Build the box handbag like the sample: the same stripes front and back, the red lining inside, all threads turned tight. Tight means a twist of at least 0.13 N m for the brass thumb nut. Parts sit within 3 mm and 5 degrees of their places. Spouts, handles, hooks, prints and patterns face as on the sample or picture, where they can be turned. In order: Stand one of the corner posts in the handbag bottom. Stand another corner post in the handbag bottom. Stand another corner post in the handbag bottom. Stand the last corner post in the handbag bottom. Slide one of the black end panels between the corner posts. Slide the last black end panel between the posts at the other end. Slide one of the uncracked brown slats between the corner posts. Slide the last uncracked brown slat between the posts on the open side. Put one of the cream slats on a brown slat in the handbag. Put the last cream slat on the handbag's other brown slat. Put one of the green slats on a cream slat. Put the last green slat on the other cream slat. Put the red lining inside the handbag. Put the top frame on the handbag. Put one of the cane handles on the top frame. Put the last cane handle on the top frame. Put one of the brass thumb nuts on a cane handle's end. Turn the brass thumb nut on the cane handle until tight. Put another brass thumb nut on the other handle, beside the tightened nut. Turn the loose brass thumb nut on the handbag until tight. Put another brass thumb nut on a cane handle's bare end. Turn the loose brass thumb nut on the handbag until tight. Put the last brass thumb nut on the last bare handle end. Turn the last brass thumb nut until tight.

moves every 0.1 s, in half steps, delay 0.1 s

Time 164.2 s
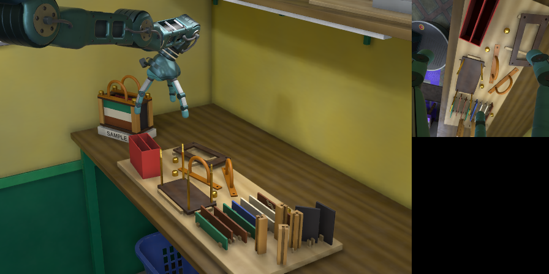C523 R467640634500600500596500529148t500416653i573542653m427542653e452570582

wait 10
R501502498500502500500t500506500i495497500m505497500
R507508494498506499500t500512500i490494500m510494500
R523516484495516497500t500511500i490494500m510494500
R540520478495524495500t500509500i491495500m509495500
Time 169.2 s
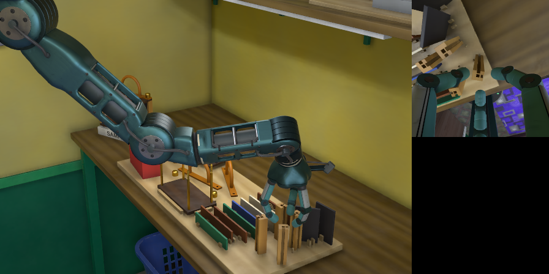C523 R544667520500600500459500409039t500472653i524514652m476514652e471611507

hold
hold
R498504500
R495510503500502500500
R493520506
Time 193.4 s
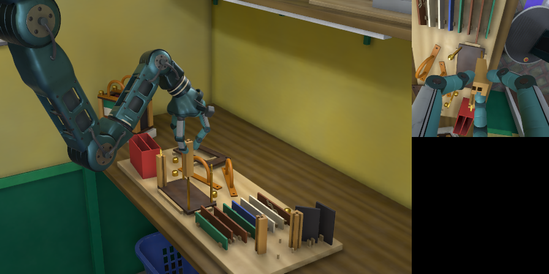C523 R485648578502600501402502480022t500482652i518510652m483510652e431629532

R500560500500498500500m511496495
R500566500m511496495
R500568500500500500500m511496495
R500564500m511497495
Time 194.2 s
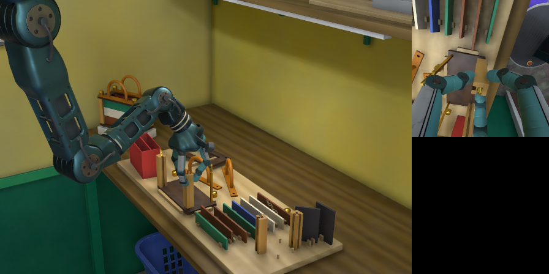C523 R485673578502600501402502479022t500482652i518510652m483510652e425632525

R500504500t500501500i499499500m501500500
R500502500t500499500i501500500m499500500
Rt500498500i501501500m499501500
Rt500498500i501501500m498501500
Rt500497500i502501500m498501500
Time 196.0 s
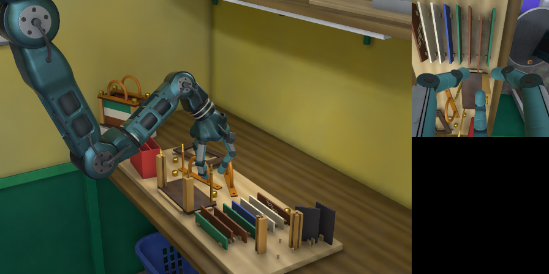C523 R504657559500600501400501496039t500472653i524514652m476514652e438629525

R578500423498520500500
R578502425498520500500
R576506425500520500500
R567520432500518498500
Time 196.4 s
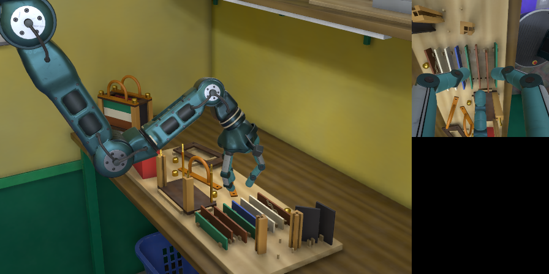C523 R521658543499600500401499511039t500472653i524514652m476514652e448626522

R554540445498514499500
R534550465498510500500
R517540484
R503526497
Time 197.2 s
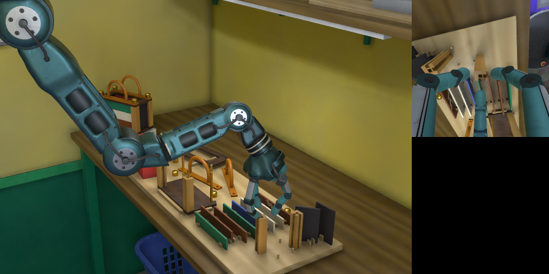C523 R531668532500600500402500520039t500472653i524514652m476514652e452624520

R500504502
R500510502
R500518500
R500526498
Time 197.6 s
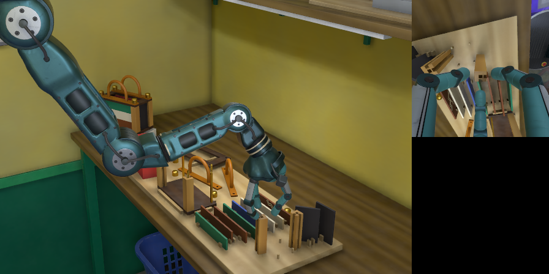C523 R531669532500600500402500520039t500472653i524514652m476514652e451625520

R500532498
R500532500t500503500i498499500m502499500
R500522500t500505500i496498500m504498500
R500512500t500505500
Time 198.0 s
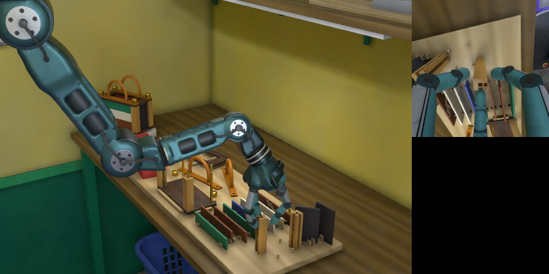C523 R531676532500600500402500520037t500474653i523514652m476514652e451625519

R500506500t500505500i496498500m504498500
Rt500505500i496498500m504498500
Rt500505500i496498500m504498500
Rt500505500i496498500m504498500
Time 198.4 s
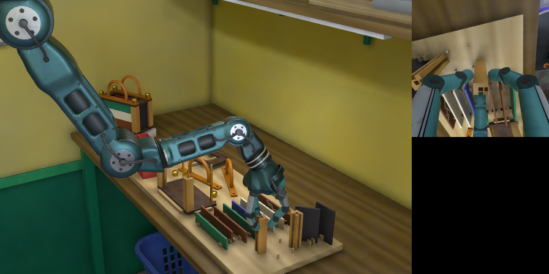C523 R531677532500600500402500520026t500480653i519511652m481511652e450625519

Rt500501500i499500500m501500500
Rt500504498i495497498m505497498
Rt500507496i491495495m509495495
Rt500509495i489493494m511494494
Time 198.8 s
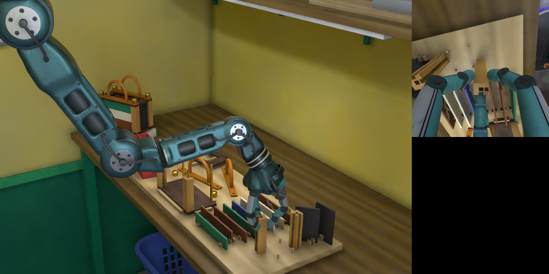C523 R531677532500600500402500520024t500481653i518511653m482510653e450625519

R500498500
R500486500
R500470502t500508497m509495496
R498442507500498500500
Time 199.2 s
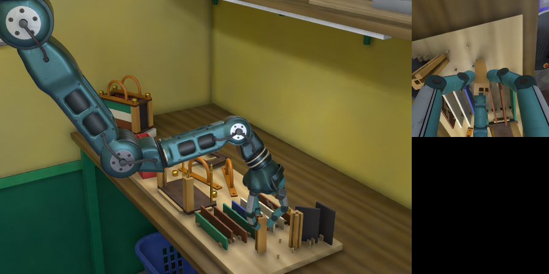C523 R531675532500600500402500520022t500482652i518510652m483510652e451625520

R493418514
R483408531500496500500
R475412548500494500500
R467420558500494500500
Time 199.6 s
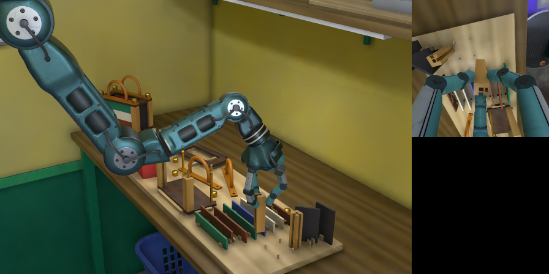C523 R529658537500600500402500518022t500482652i518510652m483510652e452624523

R465424564500494502500
R465426566500492502500
R464430569500492502500
R459444576500492502500
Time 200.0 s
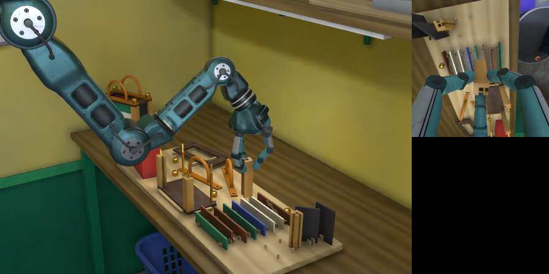C523 R521642551501600500401501513022t500482652i518510652m483510652e454621531

R455460583498492500500
R452478588498490500500
R450492591500490502500
R450500591500490502500
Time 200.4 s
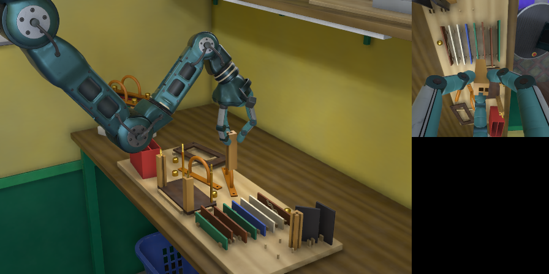C523 R511634569500600499400500506022t500482652i518510652m483510652e452618541

R454502588500490500500
R464508569500492500500
R476514545502494500500
R487518522
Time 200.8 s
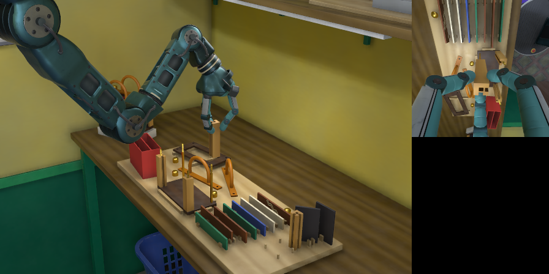C523 R503636585500600499400500500022t500482652i518510652m483510652e448617547

R495518505
hold
R502504500
hold
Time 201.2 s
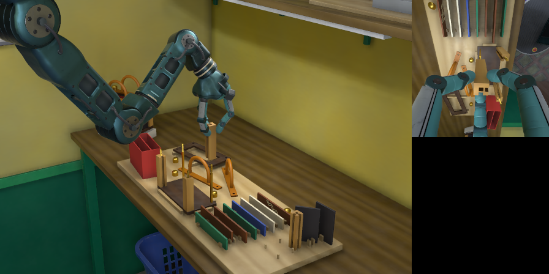C523 R501638587500600500400500499022t500482652i518510652m483510652e447618547

hold
hold
R500504500498494500500
R500508500496488501500
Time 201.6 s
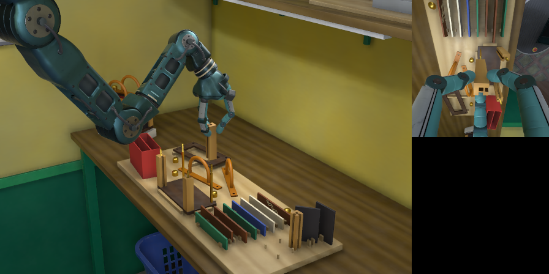C523 R502639587500600500400500498022t500482652i518510652m483510652e447618547

R500510500
R500510500
R500512500500498500500
R500510500
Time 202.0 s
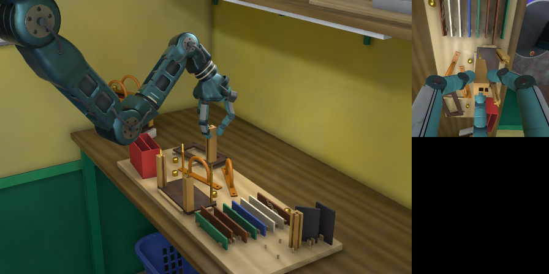C523 R502641587500600498400500493022t500482652i518510652m483510652e446619546

R500510500i489493494m509496496
R500510500i489493494m509496496
R500510500i489493494m509496496
R500510500i490493495m510496496
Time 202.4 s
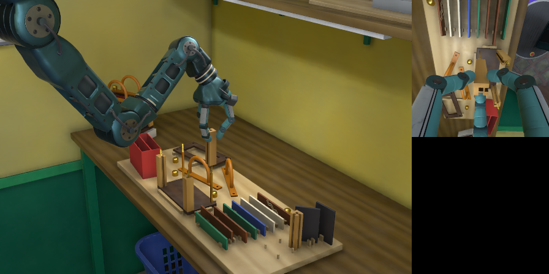C523 R502643587500600498400500493022t500482652i518510652m483510652e445619546

R500512500i490493495m509496496
R500500500i490493495m509496496
Ri490493495m509496496
Ri490493495m509496497
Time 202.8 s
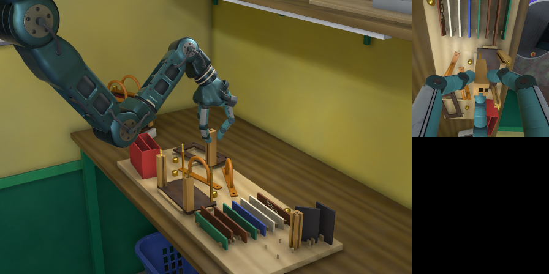C523 R502643587500600498400500493022t500482652i518510652m483510652e445619546

Ri490493495m509496496
Ri490493495m509496496
Ri490493495m510496496
R500500500i490493495m510496496
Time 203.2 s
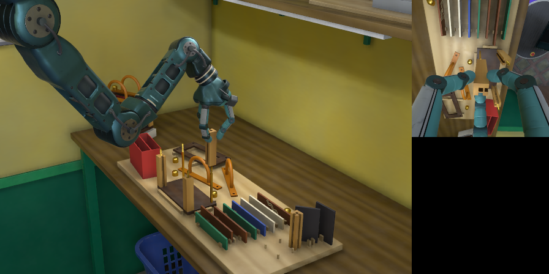C523 R502643587500600498400500493022t500482652i518510652m483510652e445619546

R500496500i490493495m510496496
R500494500i490493495m510496496
R502492500i489493495m510496496
Ri489493495m510496496
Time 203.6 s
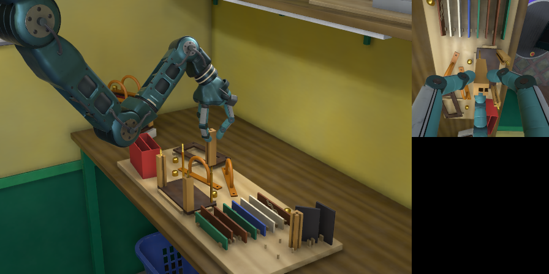C523 R502642587500600498400500493022t500482652i518510652m483510652e446619546

R500496500i489492495m510496496
R500498500501502498500i489492495m510496496
R500498500503502497500i489492495m510497496
Ri489492494m510497496
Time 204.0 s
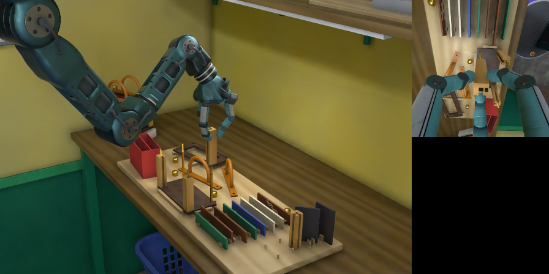C523 R502642587501600499400501493022t500482652i518510652m483510652e445619546

Ri489492494m510497496
Ri489492494m510497496
Ri490493495m510497496
Ri490493495m510497496
R500502500i489492494m510497496
R500506500500500502500i489492494m510497496
R500510500499500504500i489492494m510497496
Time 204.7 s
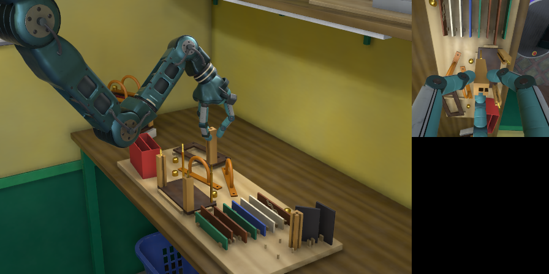C523 R502642587501600500400501494022t500482652i518510652m483510652e445619545

R500512500i490493495m510497496
R500512500i490493495m510497496
R500512500i489492494m510497496
R500510500i489492494m510497496
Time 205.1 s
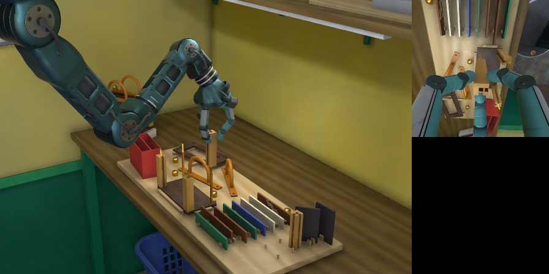C523 R502644587499600499400499494022t500482652i518510652m483510652e445620545

Ri490493495m510497496
Ri490493495m510497496
Ri489492494m510497496
Ri489492494m509497496
R500502498i490492494m509497496
R500506498i490492494m509497496
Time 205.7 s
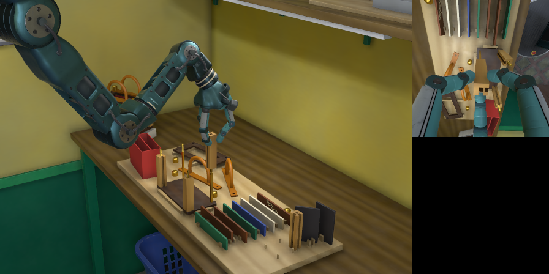C523 R502646587499600499400499494022t500482652i518510652m483510652e445620545

R500516500i490492495m510497496
R500532500i489492495m510497496
R500548500i489492494m510497496
R500560500i489492494m509497496
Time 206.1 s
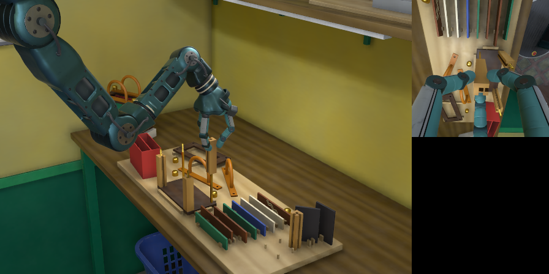C523 R502652587499600499400499494022t500482652i518510652m483510652e443622543

R500566500i489492494m509497496
R500566500i489492494m509497496
R500566498i489492494m510497496
R500558498t501508497i489492494m510497496
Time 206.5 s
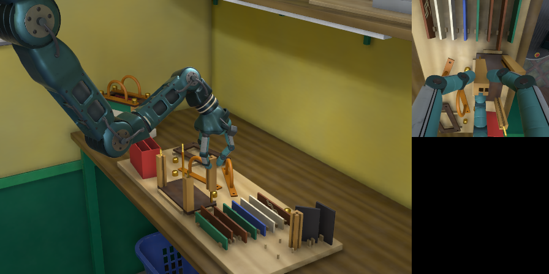C523 R502666587499600499400499493022t500482652i518510652m483510652e441624540

R500546500i489492494m509497496
R500526500i489492494m509497496
R500512500t500505498i493495497m506498498
Rt500501500i499499500m501500500
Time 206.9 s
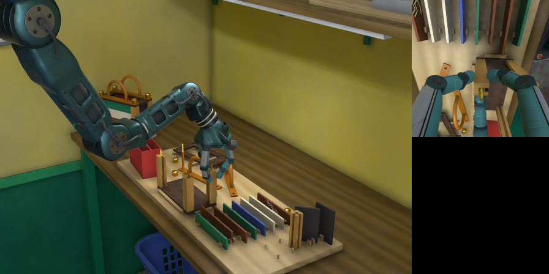C523 R502673587499600499400499494022t500482652i518510652m483510652e440625539

R500502500t500499500i501500500m499500500
Rt500498500i501501500m499501500
Rt500498499i501501499m498501499
Rt500497500i502501500m498501500
Rt500497500i503502500m497502500
Rt500496500i502501500m498501500
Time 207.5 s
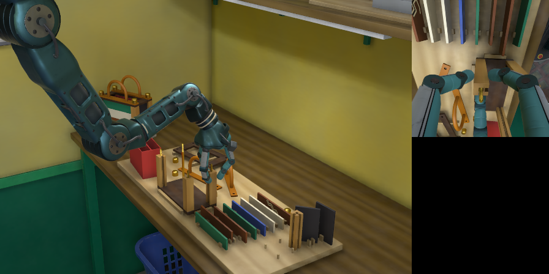C523 R502674587499600499400499494029t500478652i520512652m480511652e440625539

R500494500m499501500
R500484500
R501462498t500496500i502501500m497502500
R507436494
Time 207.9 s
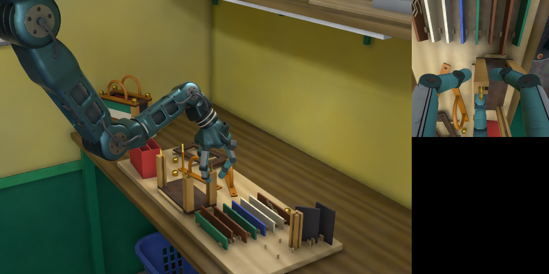C523 R502671587499600499400499494033t500475652i522513652m479512652e440624539

R522426480i502501500
R541444459500502500500
R558468442500504500500
R570486433500506500500
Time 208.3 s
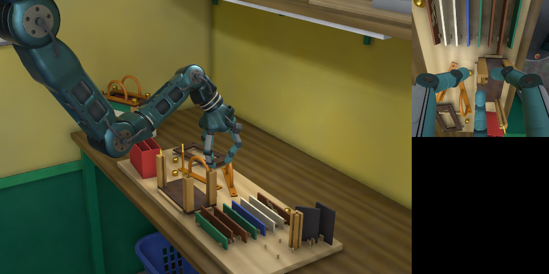C523 R508658581500600500400500495039t500472652i524514652m476514652e445623538

R575496428500506500500
R575500428500506500500
R575500428500506500500
R575500428500506498500
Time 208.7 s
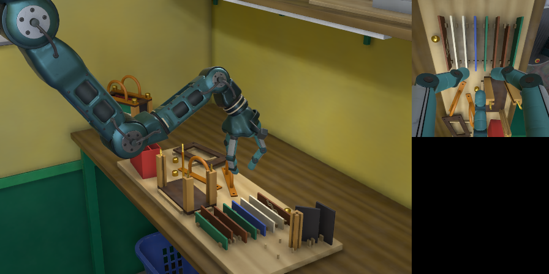C523 R524657566499600500400499499039t500472652i524514652m476514652e454620533

R575500428500506498500
R573500428500506498500
R575502428500506498500
R573508428
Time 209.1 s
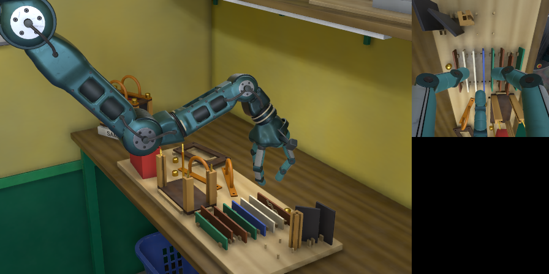C523 R540657550500600500400500503039t500472652i524514652m476514652e464615528

R565522437502504500500
R550542451
R533550469500504498500
R515540486
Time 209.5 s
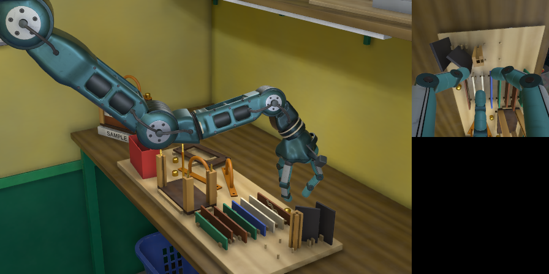C523 R552664538499600500400499506039t500472652i524514652m476514652e472609523

R503522497
R499508502
hold
hold
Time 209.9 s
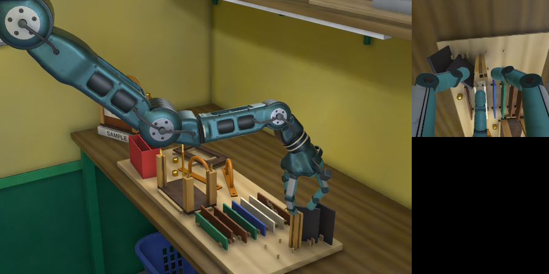C523 R553668537500600500400500507039t500472652i524514652m476514652e472609523

R500500500
R500502500
R500506500
R500512500
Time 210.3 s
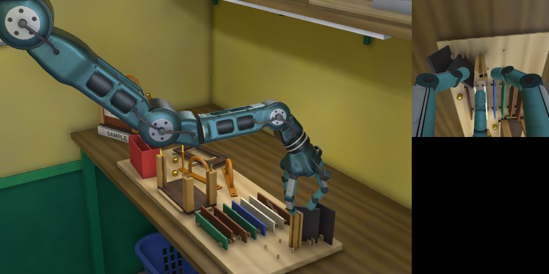C523 R553669537500600500400500507039t500472652i524514652m476514652e472609523

R502520500
R500528500
R500532500
R500528500t500505500i496498500m503498500
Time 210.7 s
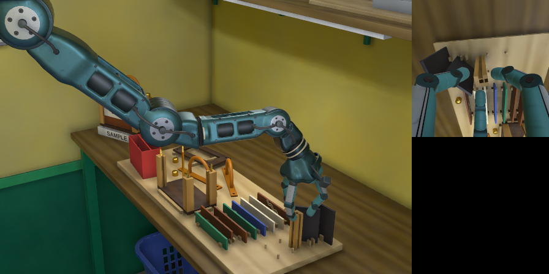C523 R554674537500600500400500507039t500472652i524514652m476514652e472608523

R500518500
R500508500t500505500m503498500
R500504500t500505500i496498500m503498500
Rt500505500i496498500m503498500
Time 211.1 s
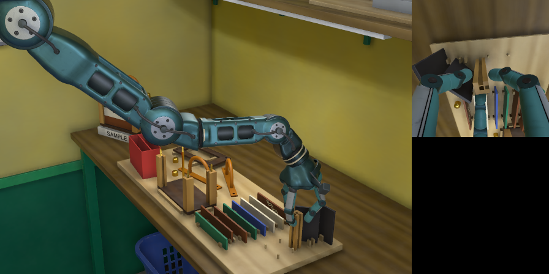C523 R554677537500600500400500507029t500478652i520512652m479512652e473608524

R500500500t500505500m503498500
Rt500502500i499499500m503498500
Rm499500500
Rt500504498i495497498m504498498
Rt500508497i491495496m508496497
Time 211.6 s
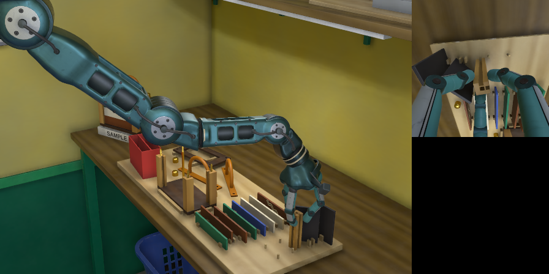C523 R554677537500600500400500507025t500481653i518511653m481511652e473608524

Rt500509496i488493494m511494495
R500494500
R500482500i490494495
R499458502
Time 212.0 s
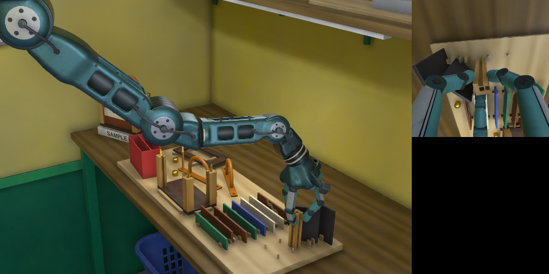C523 R554675537500600500400500507022t500481652i517510652m482510652e472608523

R494428508
R482408519
R467408535
R457414550
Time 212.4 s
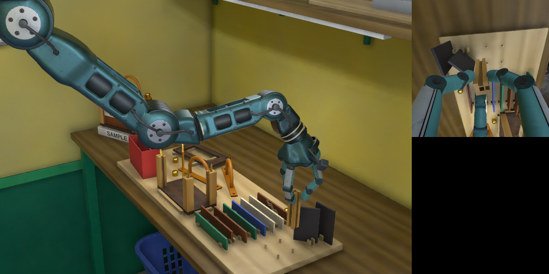C523 R550658541501600500400501507022t500482652i517510652m482510652e469611525

R452420557500502502500
R449422560
R449424560500502502500
R446436565
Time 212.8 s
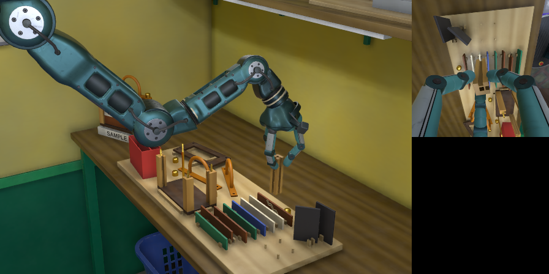C523 R539641553501600500400501508022t500482652i517510652m482510652e466612532

R440454573498504500500
R433474579
R430490581500502502500
R428498584500502502500
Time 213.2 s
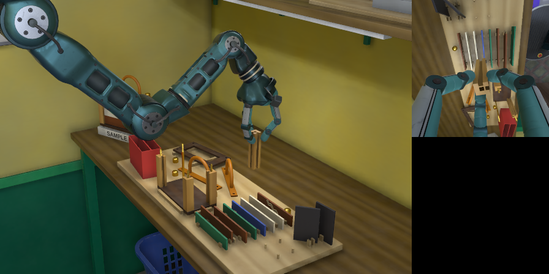C523 R525634570501600500400501510022t500482652i517510652m482510652e461612541

R430500583500504502500
R430500583
R430500583500502500500
R428500584500502500500
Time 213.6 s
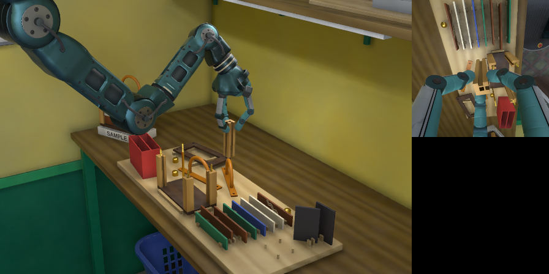C523 R510634588501600500401501512022t500482652i517510652m482510652e453612550

R428500584500504502500
R430500583
R430500583500502500500
R430498581500502500500
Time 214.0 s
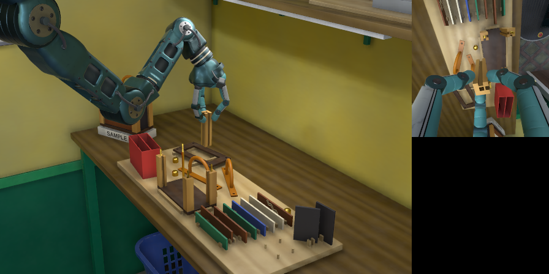C523 R495635606500600500401500514022t500482652i517510652m482510652e445609560

R430498581
R438502573500502502500
R454510555
R471516534502502500500
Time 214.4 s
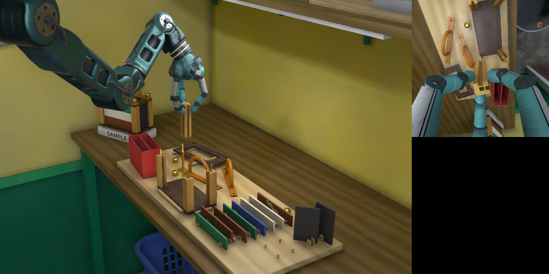C523 R482635621500600499401500516022t500482652i517510652m482510652e439604569

R487518514
R497516503
hold
hold
